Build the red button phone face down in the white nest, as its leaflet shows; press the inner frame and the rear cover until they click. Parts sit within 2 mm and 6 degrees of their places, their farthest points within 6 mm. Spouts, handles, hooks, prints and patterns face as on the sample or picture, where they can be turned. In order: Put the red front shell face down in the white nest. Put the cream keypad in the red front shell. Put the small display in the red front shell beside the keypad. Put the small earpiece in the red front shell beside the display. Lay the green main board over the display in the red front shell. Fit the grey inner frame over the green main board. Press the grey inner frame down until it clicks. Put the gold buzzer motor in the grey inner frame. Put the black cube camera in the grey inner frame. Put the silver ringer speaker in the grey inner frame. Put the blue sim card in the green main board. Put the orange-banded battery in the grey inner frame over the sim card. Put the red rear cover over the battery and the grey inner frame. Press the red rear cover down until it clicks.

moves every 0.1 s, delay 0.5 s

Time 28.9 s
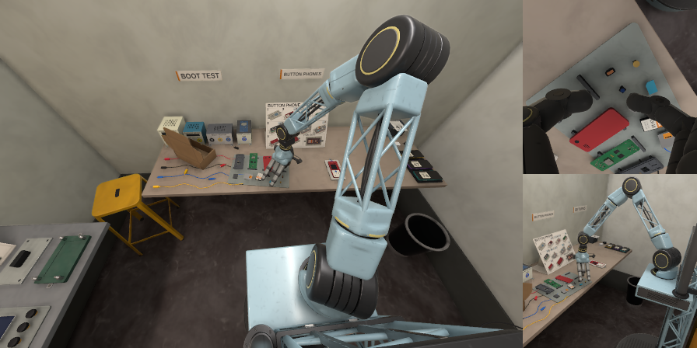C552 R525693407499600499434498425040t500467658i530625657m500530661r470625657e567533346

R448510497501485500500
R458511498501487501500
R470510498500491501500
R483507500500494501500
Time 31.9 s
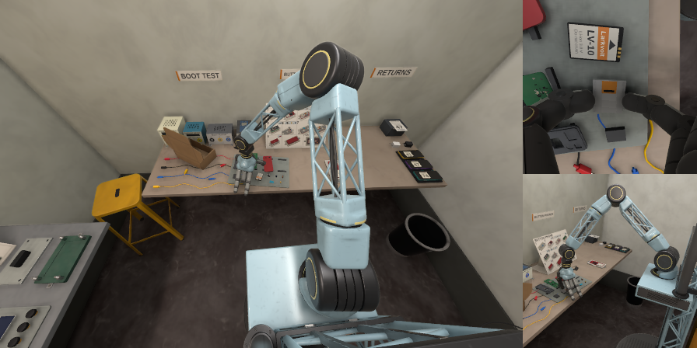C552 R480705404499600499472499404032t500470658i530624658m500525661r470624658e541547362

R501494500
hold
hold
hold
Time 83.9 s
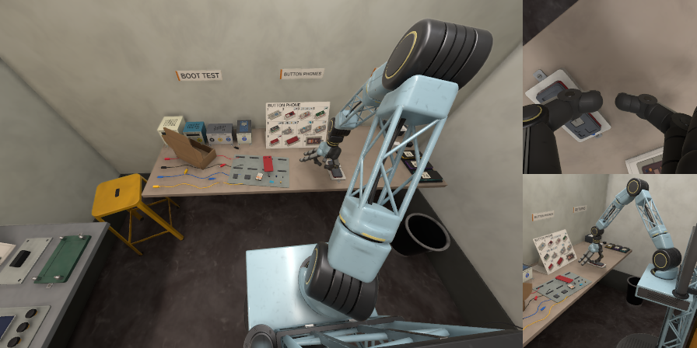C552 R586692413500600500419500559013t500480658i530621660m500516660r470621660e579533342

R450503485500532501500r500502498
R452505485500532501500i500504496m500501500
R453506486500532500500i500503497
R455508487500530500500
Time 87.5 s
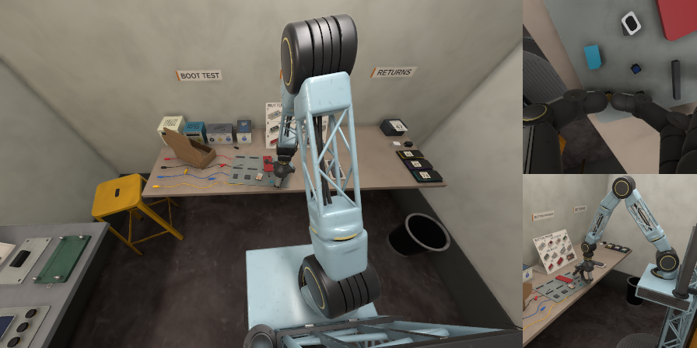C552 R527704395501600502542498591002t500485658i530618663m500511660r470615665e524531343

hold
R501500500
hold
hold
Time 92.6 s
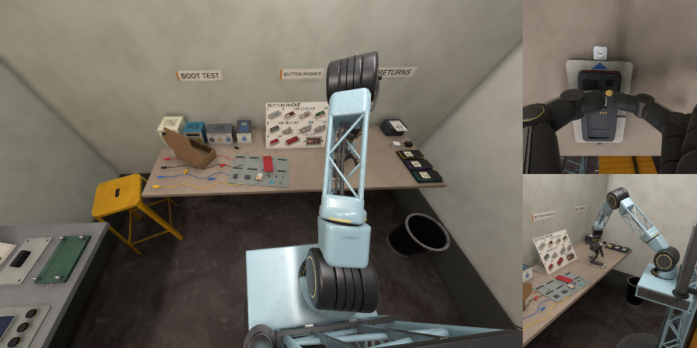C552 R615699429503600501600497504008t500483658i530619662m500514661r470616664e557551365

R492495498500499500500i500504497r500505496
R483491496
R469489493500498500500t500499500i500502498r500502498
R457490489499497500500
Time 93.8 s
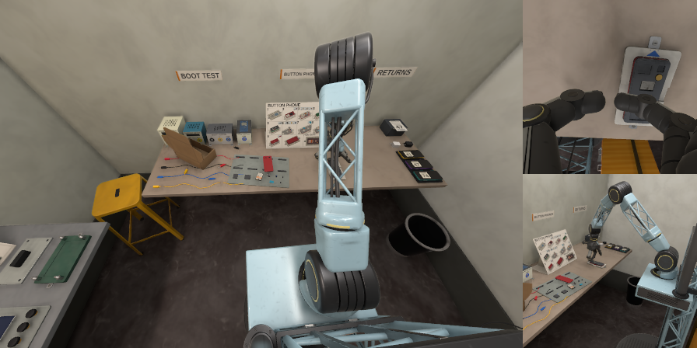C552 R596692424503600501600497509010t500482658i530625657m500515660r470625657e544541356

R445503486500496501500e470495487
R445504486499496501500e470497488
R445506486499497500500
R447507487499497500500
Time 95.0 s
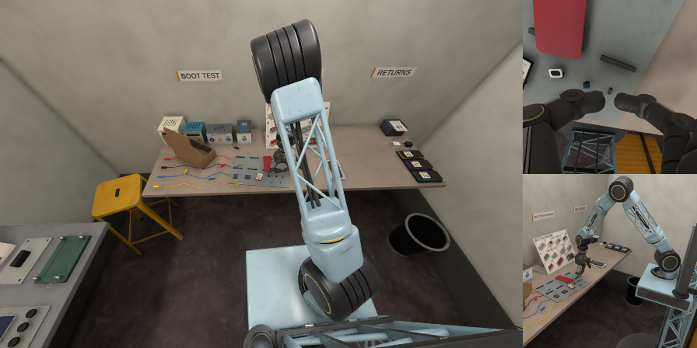C552 R527697407503600501597497524010t500482658i530625657m500515660r470625657e509534341

R500503500500500501500
R500507499
R501510499
R501509499500499501500
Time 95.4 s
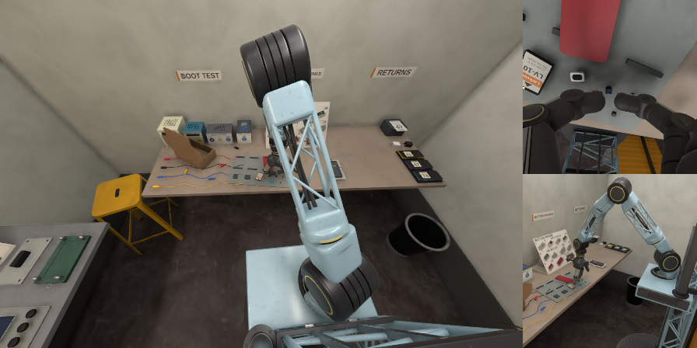C552 R521700406503600501597497526010t500482658i530625657m500515660r470625657e506536341

R500507500
R501505500
hold
hold
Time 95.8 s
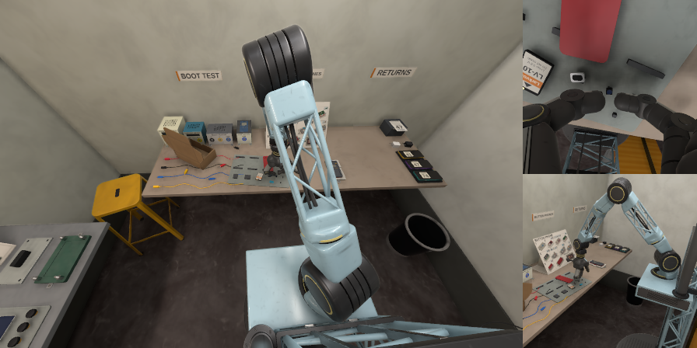C552 R521701406502600501597498526010t500482658i530625657m500515660r470625657e507536342

hold
Rt500504500m500497500
Rt500505500m500495500
R500500500t500505500
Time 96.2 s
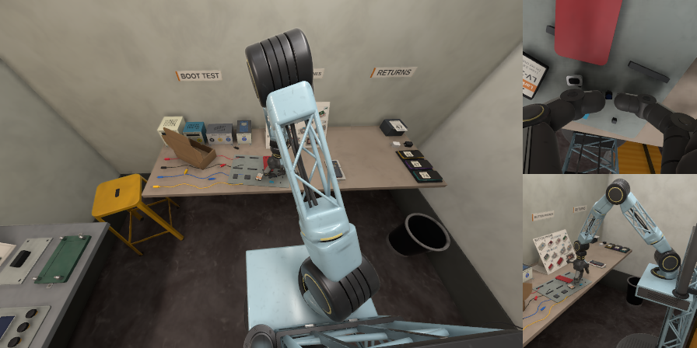C552 R521704405501600501596499526010t500482658i530625657m500515660r470625657e507538344

Rt500504500m500495500
Rt500499500m500499500
Rt500500499i500497503m500497498r500497502
R500499500i500493506r500494505
R500498500t500502498m500497498r500493506
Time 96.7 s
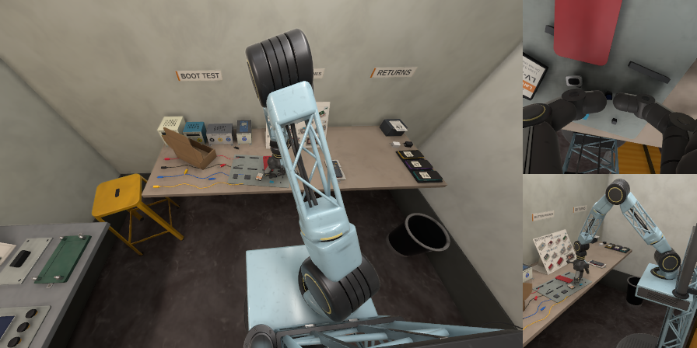C552 R522705405501600501596499526005t500485658i530625657m500513660r470625657e508538344

R500495500r500494505
R500493500i500495504r500492506
R500490500t500502499i500495504
R500488500
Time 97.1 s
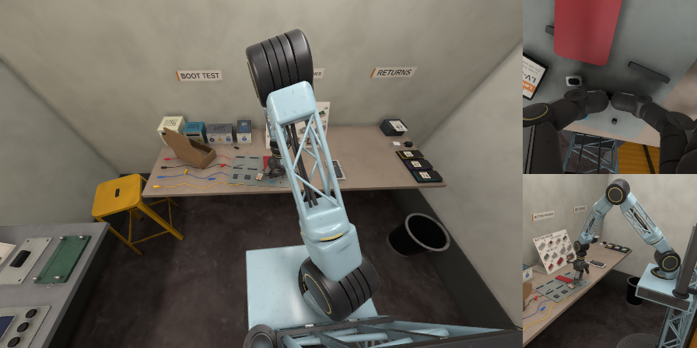C552 R522705405501600501596499526002t500486658i530625657m500511661r470624657e508538344

R500489500
hold
Rr500498501
hold
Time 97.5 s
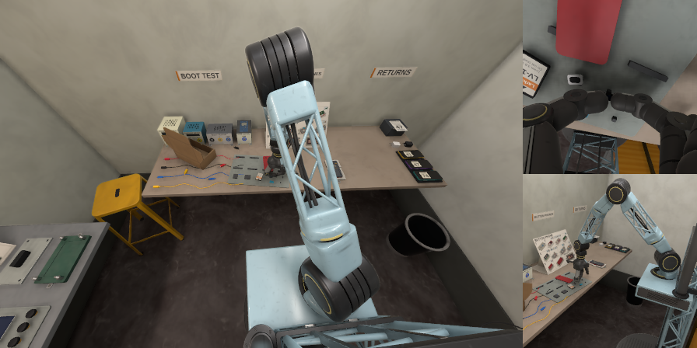C552 R522703405501600501596499526002t500486658i530618663m500511660r470616664e508537343

hold
R508495502499501500500
R518491505500502500500
R532488510500503500500
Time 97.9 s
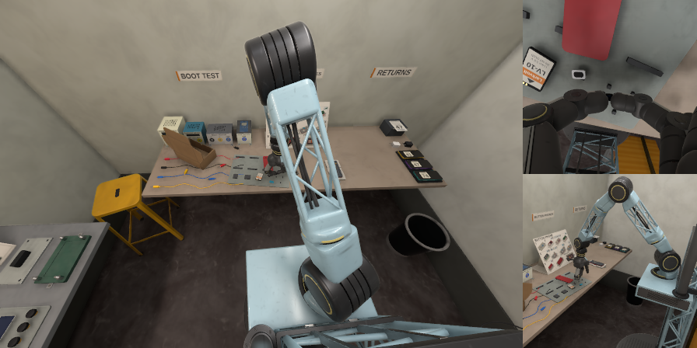C552 R521699405501600501596499526002t500486658i530614666m500511660r470612667e508534341

R542489512500503500500
R550491514500503501500
R554494515500503501500
R556496516500504500500
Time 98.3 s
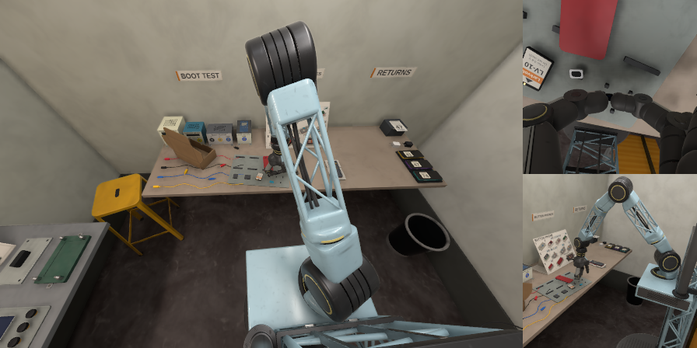C552 R522699405501600500597499526002t500486658i530614666m500511660r470610668e508534341

R555498516500504500500
R555499516500504500500
R556500515500503500500
R555501516500503500500
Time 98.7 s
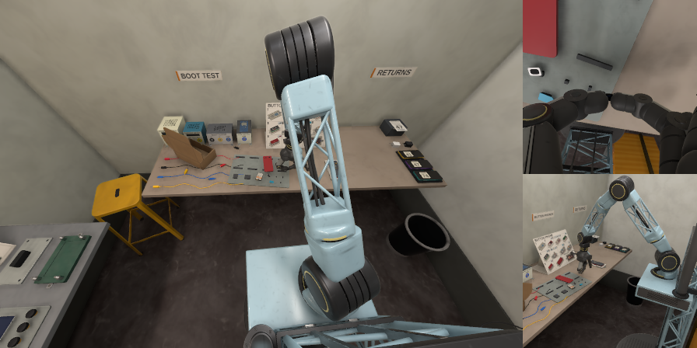C552 R538694410501600500598499522002t500486658i530614666m500511660r470610668e517533343

R554502516501503500500
R555503516501504500500
R555503515500504500500
R555505515500504500500
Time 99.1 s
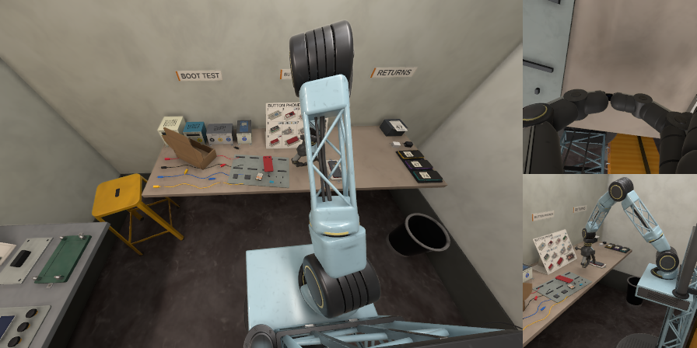C552 R564693417500600500599500516002t500486658i530614666m500511660r470610668e528535349

R554506515501503500500
R551509515501503500500
R546511513500503500500
R535512510500503500500
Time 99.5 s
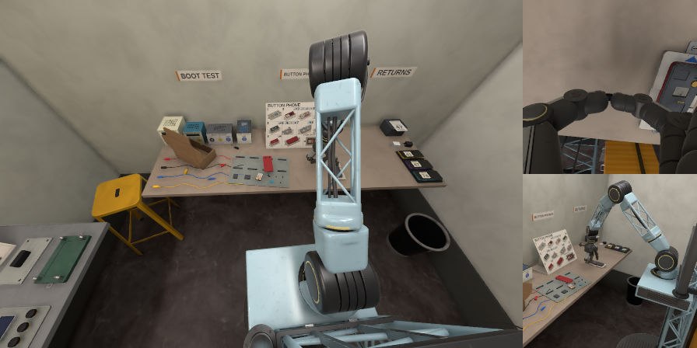C552 R586694424500600500599500512002t500486658i530614666m500511660r470610668e541540356

R523511506e512515509
R510506503e504508505
R503502501e500502502
hold
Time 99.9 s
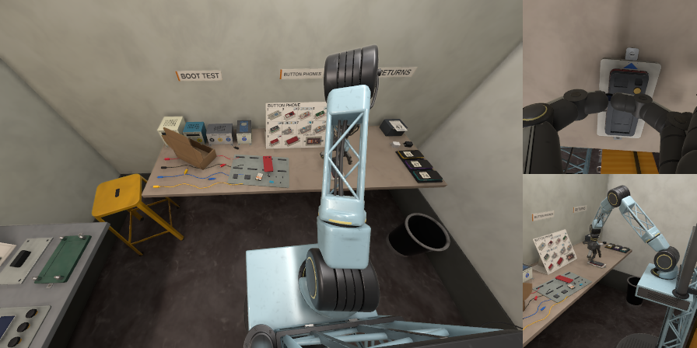C552 R605696429499600500600501508002t500486658i530614666m500511660r470610668e553548362

hold
R499503500501501500500
R498505500
R499506500
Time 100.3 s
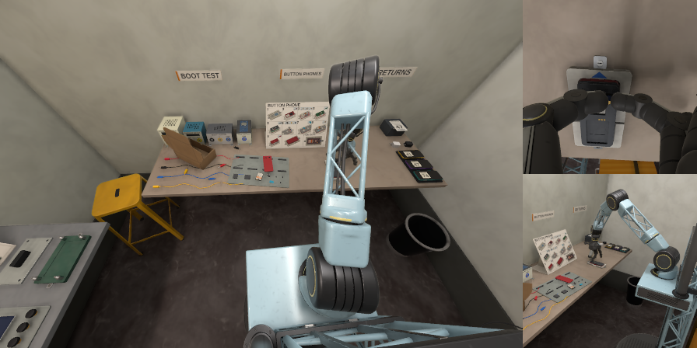C552 R616700432499600500600501505002t500486658i530614666m500511660r470610668e560555366

R500505500
R500503500t500501500m500499500
Rt500499500m500501500
R500498500
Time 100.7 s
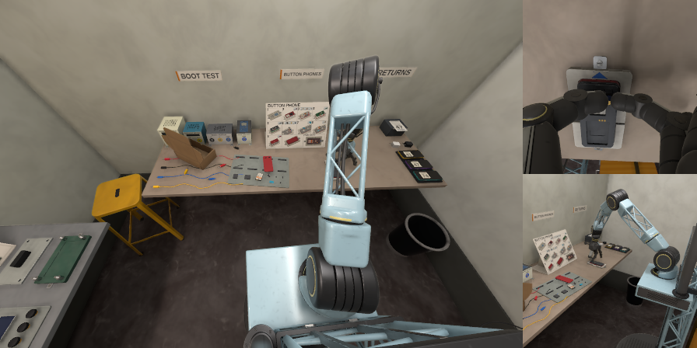C552 R616701432499600501600501504002t500486658i530614666m500511660r470610668e560555367

R500497500
R500494500i500503498m500502500r500503498
R500491500i500507495r500509494
R500487500i500508494r500511492
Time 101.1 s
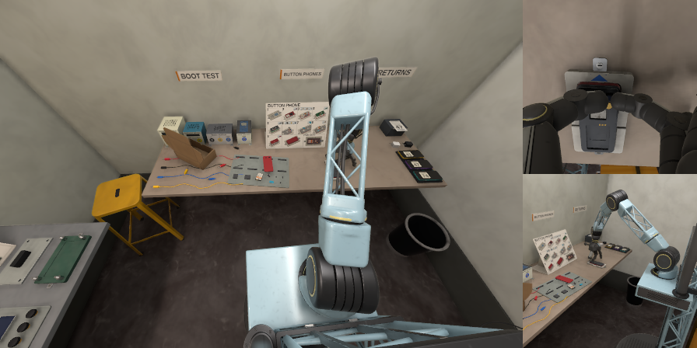C552 R615703432499600501600501504002t500486658i530614666m500511660r470610668e560556367

R500486500r500509493
R500490500i500505495r500506495
hold
Rr500503498
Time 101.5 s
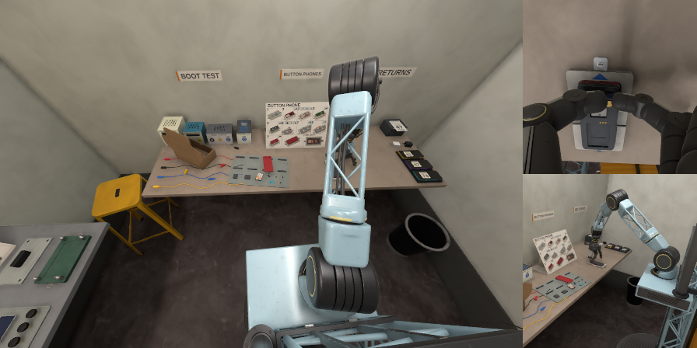C552 R615702432499600501600501504004t500485658i530615666m500512660r470611668e560555367

hold
R498499500500499500500t500498500i500501499m500502500
R491496498500495500500t500495500m500504500
R482492496501490500500
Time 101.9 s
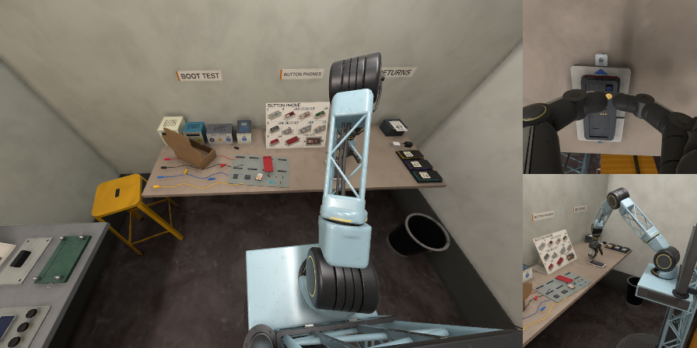C552 R616697432499600501600501504005t500485658i530622659m500513660r470623659e559552365

R469489493501483500500r500502498
R458489490501478499500
R449492488501475499500
R446495487501474500500
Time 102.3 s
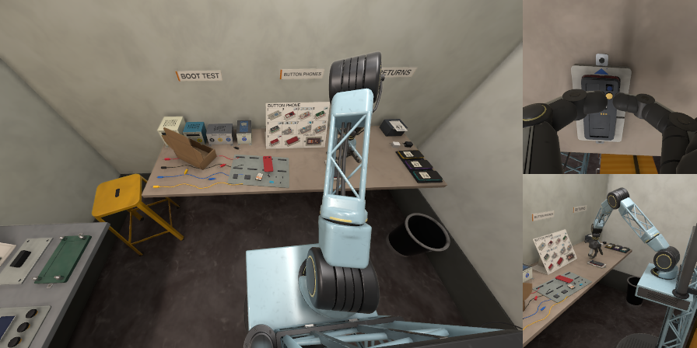C552 R615697432499600501600501505007t500484658i530624657m500514660r470623658e559552365

R445497487501474500500
R445498487501474500500r500503497
R444499487501474500500
R445500487501475500500
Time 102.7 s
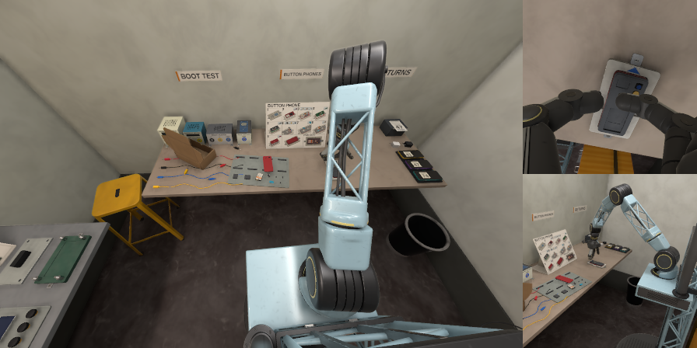C552 R604693430499600502597500526013t500481658i530624657m500517660r470623659e555545360

R445500488501475499500
R445501488501475499500
R445501488501475499500
R445503487501476500500
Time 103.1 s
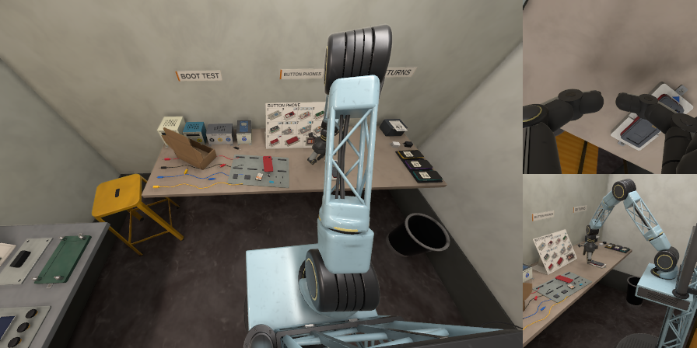C552 R579692424499600504578498563014t500480658i530624657m500517660r470623659e548537352

R445503487501475499500
R445504487501475499500
R445506487501474499500
R446508487501474499500
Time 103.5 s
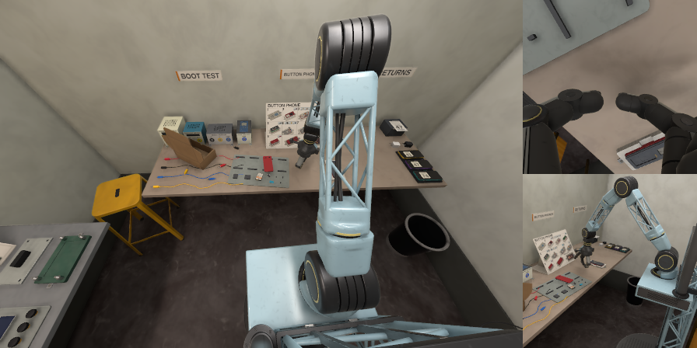C552 R556692419499600505551496586014t500480658i530624657m500517660r470622659e541532347

R449509488501475499500
R454511489501477499500
R466512492501482499500
R478511495501487499500
